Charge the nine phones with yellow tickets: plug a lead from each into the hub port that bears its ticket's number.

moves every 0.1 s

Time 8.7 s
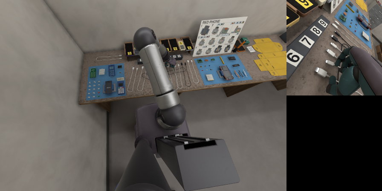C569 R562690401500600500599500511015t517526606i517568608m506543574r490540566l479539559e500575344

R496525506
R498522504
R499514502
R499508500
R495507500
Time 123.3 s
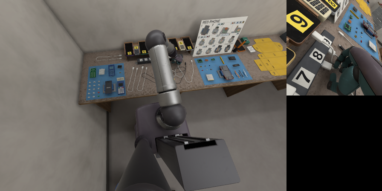C569 R579693412500600500599500513004t518533607i519560608m506543574r490540566l478539560e513582351

Ri500495500
Rt500502500i500495500
Rt500503499i500495499
Rt500503499i501494499
Rt500503500i501495499
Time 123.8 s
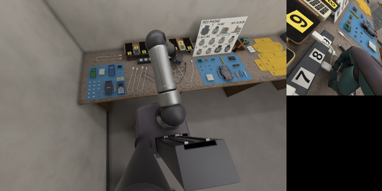C569 R579693412500600500599500513000t518536606i519554608m506543574r490540566l478539560e513582351

Rt500503500i501495499
Rt500503500i501495499
Rt500504499
Rt500505499i500499499
Rt500504498i500496497
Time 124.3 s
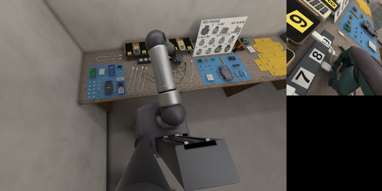C569 R579693412500600500599500513000t518538607i519552609m506543574r490540566l478539560e513582351

Rt500508495i501491494m500500497r500500498l501501498
Rt501512492i503487491r500500497
R500499500t502513492i503487491m500500497r500500497l501500497
R499499503m500500497r500500497l500500498
R498498506m500500497r500500497l500500498
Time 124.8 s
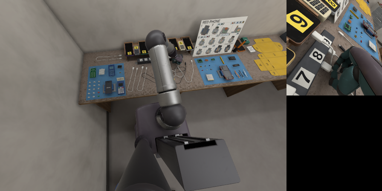C569 R579693412500600500599500513000t518540606i519549607m507543570r490540562l479540556e513582351

R497497510m500500497r500500497l501500498
R496496512m500500497r500500497l501501498
R495496514m500500497l500501498
R495496514t502512493m500500497r500501497l500500498
R496498512m500500497l500500498
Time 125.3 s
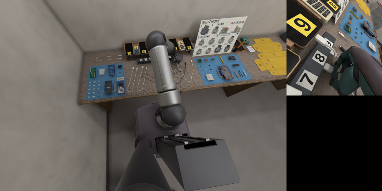C568 R578692415500600500599500512000t516540606i520549607m507543565r490541558l479540553e514583353

R496499511m500501498l500501498
R496500511m500501498r499501499
Rm500501499
Rt503512493r500501499
Rr500502499
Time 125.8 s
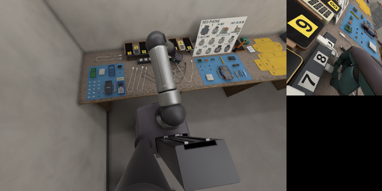C568 R578693415500600500599500512000t516540606i519549608m507545563r490542556l478541551e514584353

hold
Ri503488491
R497498505t503510494i502490493m500500501r500500501
R499499500500500500500t502502498i500500497m500498503r500498503l500499501
R500499498t502492501i499512500m500500506r500497506l501498506
R500499497t501488501i498515501m500499506r500498508l501498507
Rt501487502i498514501
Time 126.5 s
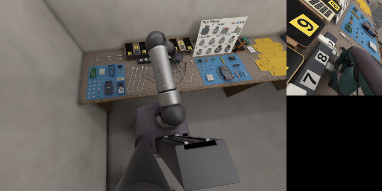C569 R578693414500600500599500512002t517534606i518558607m507544569r490540562l479539556e514584352

Rt500493500i498511500m499500502l500500503
R501496498t500499500i499507500m499500505r500500502
R500492498i500501500
R501483496i500497500m500500503
R505474494
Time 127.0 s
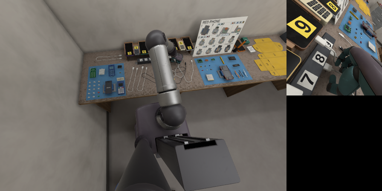C569 R578691414500600500599500512012t517529607i517568608m506543574r490540566l479539559e513582351

R516470489500501500500
R533473484500503500500
R548483483500505500500i500499500
R558495488500506500500e539499506
R556507493500506501500
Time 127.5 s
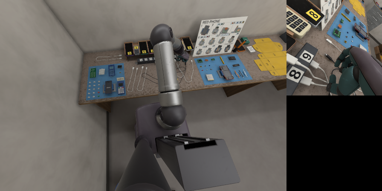C569 R591682409500600500600500508011t517529607i517566608m506543574r490540566l479539559e520575350

R549515497500505500500
R536520499500504500500
R524520500
R514515500
hold
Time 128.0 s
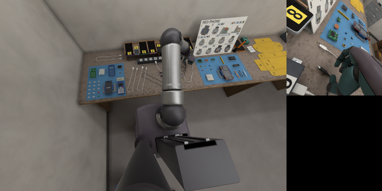C569 R606689409500600500600500503010t517529607i517566608m506543574r490540566l479539559e531582353

R503503499
hold
hold
R500506503500503500500
R501512506500505500500
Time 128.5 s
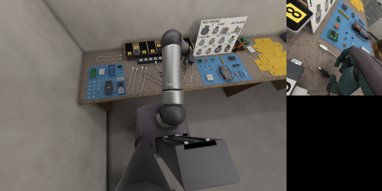C569 R606691409500600500600500501010t517529607i517566608m506543574r490540566l479539559e532583354

R501517506
R501517505
R500514502
R500511501
R500509500
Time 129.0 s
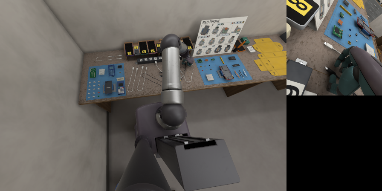C569 R607697411500600500600500498010t517529607i517566608m506543574r490540566l479539559e533590356

R500508499
R500505499
hold
hold
Rt500504500i500496501
hold
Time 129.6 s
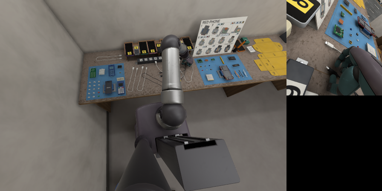C569 R607698411500600500600500498010t517529606i518565607m506543574r490540566l479539559e534591356

Ri500496501
Rt500502500i500495500
Rt500502500
Rt500502500i500496500
Rt500497500i500496501
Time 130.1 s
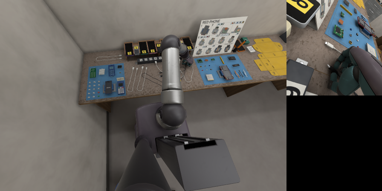C569 R607698411500600500600500498002t517534606i518559607m506543574r490540566l479539559e533592356

Ri500496501
Ri500496501
Ri500496500
R498503499500500501500i500496500
Ri500496500
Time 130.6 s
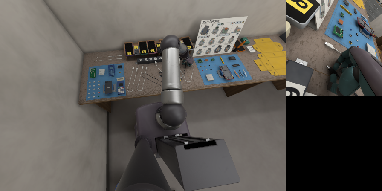C569 R607698411500600500600500498003t517531606i519554607m506543574r490540566l479539559e533592356

Rt501502500i500499500
Rt501506498i501497498m500500498r500500498l500500498
Rt501509496i501494496m500500497r500500497
Ri501493496m500500497r500500497l501500497
Rt501507497i502492497m500500497r500500497
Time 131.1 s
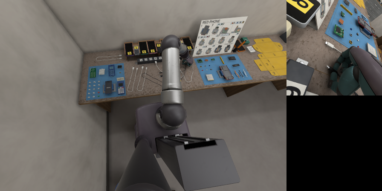C569 R607698411500600500600500498000t518535605i519554606m506543572r490540563l479539557e534591356

Rm500500497r500500497l501501498
Rm500500497r500500497l500500498
Rm500500497r500500497l500500498
hold
Ri498492496m500500497r500501497l500501498
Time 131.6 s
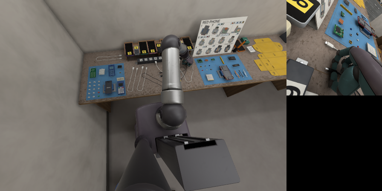C569 R607698411500600500600500498000t517535605i523553607m506543567r490540559l479540554e534591356

hold
R500500498m500500497l500501498
R500495497
R500486497m500501498r499501499l500501499
R500473499500499500500
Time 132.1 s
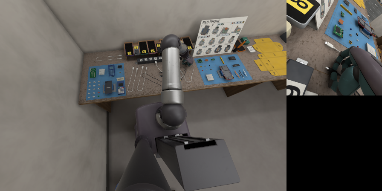C569 R607697411500600500600500498000t517535606i520554608m506544563r490541557l478541551e533590356

R499460501500498500500
R497449503500496500500t502506497i501491494m500501500r500502499
R493450512501494500500
R487460527502491500500
R482477536503490500500
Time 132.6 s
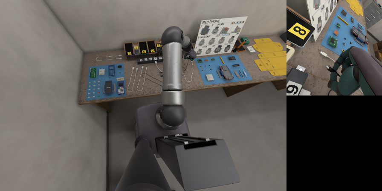C569 R605680415500600501600500504000t518535606i519553608m506545563r490543556l478542551e532578352

R480490539503491500500
R481499532502493500500
R484502522
R489502513
R494502506
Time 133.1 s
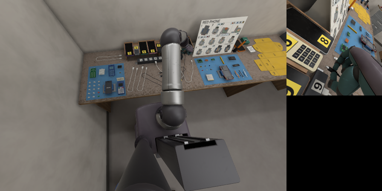C569 R598678427500600503599500513000t518535606i519553608m506545563r490543556l478542551e531581353

hold
R499500500
hold
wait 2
R501499502500497500500
R501499504500495500500
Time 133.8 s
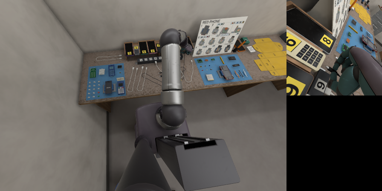C569 R597678428500600503599500514000t518535606i519553608m506545563r490543556l478542551e531582353

R501499505
R501500505
R500500504
R500500503t500506498
R499499502
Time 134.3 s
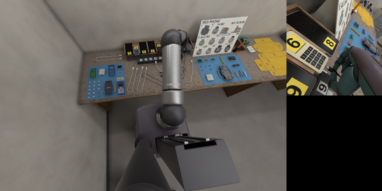C569 R597678430499600503598500518000t518535606i519553608m506545563r490543556l478542551e532583354

R499499502
R499499502
R499500502
hold
R500500501
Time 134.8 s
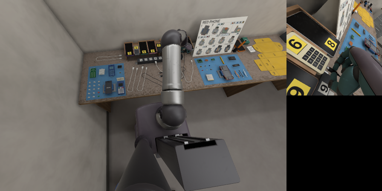C569 R597678431499600503598500518000t517535606i519553608m506545563r490543556l478542551e533584354

R500499500
hold
hold
hold
hold
hold
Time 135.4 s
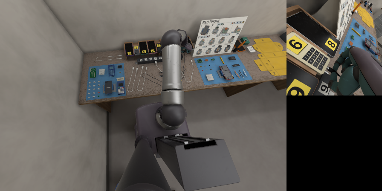C569 R597678432499600503598500518000t517535606i519553608m506545563r490543556l478542551e533584354

R499499502500499500500
R498499504t501510495i503487491
R498499506i503487490
R497499507t502513494i503485490
R497499507
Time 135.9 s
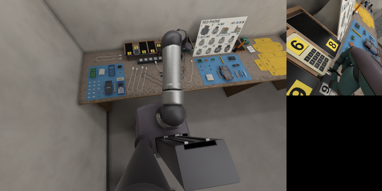C569 R597678433499600503598500518000t516535606i519553608m506545563r490543556l478542551e533585355

R497499506
hold
hold
hold
R499499501t502509496i502488492
R500499498t501503499i501496498
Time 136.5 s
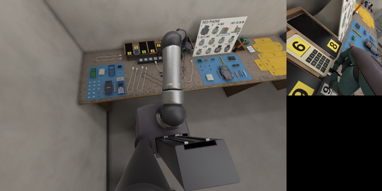C569 R597679434499600503598500518000t516535606i519553608m506545563r490543556l478542551e533586355

Rt500499500i500501500
R499499498500500500500t500496501i499503500
R498499499t500495501i499504500
R498498498t500490500i498513499m500499505r500498504l500500503
R499493497499500500500t501495500i498512499m500499506l500499503
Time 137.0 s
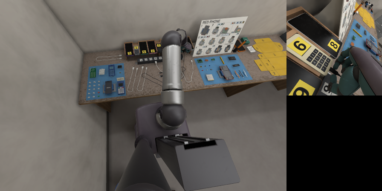C569 R597679433499600503598500518006t516530607i519558608m506545563r490543556l478542551e533585354

R500489494498500500500t501499499i499507499m500500506r500498506l501498506
R502486485497500500500i500501500m500500506l500499503
R504486473i500499500m500499505r500500504l500500503
R512489460498501499500r500500502l500500502
R522493454499503499500i500499500m500500502r500500502
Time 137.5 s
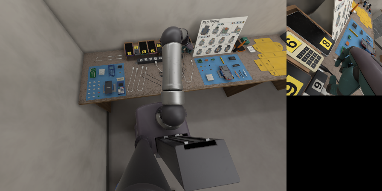C569 R597674428499600501598500518013t517527606i517567608m506543573r490541563l478540557e531578352

R538497466499506500500r500500502
R551501483500509500500l501500501
R556513496500509500500
R552526500500508500500l501499501
R539535498
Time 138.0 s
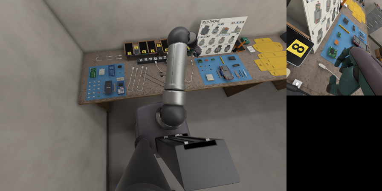C569 R616677419500600500600500508013t517527606i517566608m506544574r490541566l479539559e541581353

R525538496
R514533495
R508526495
R504515497
hold
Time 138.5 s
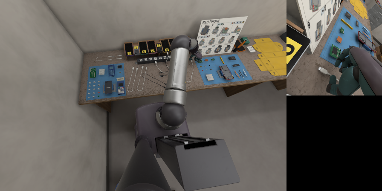C569 R623689417500600500600500506013t517527606i517566608m506544574r490541566l479539560e547591355

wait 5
R499499499
hold
hold
R498505503500499500500
R497512507
